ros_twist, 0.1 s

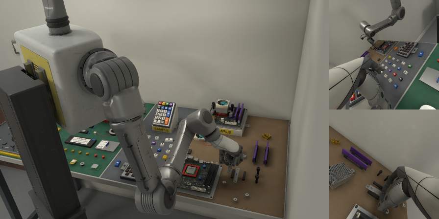R 463 -338 59, 1 -2 -100, 47 -88 2, 0, tips 18 38 122, 20 61 124, 7 47 69, -11 45 61. L 378 192 133, 0 0 -100, -14 99 0, 104, tips 9 10 133, 25 -112 135, 7 -113 135, -11 -113 131. Base. Camera -307 -903 880, 54 67 -51, 75 -66 -7

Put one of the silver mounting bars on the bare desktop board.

right_twist: {linear: {x: -0.102, y: 0.137, z: 0.032}, angular: {x: 0.00, y: 0.00, z: 0.00}}
right_gripper: {position: 0.000}
right_thumb: {thumb_x: 0.000, thumb_y: 0.000, thumb_z: 0.000}
right_index: {index_x: 0.000, index_y: 0.000, index_z: 0.000}
right_middle: {middle_x: 0.000, middle_y: 0.000, middle_z: 0.000}
right_ring: {ring_x: 0.000, ring_y: 0.000, ring_z: 0.000}
left_twist: {linear: {x: 0.000, y: 0.000, z: 0.000}, angular: {x: 0.00, y: 0.00, z: 0.00}}
left_gripper: {position: 0.104}
left_thumb: {thumb_x: 0.000, thumb_y: 0.000, thumb_z: 0.000}
left_index: {index_x: 0.000, index_y: 0.000, index_z: 0.000}
left_middle: {middle_x: 0.000, middle_y: 0.000, middle_z: 0.000}
left_ring: {ring_x: 0.000, ring_y: 0.000, ring_z: 0.000}
cmd_vel: {linear: {x: 0.000, y: 0.000}, angular: {z: 0.00}}
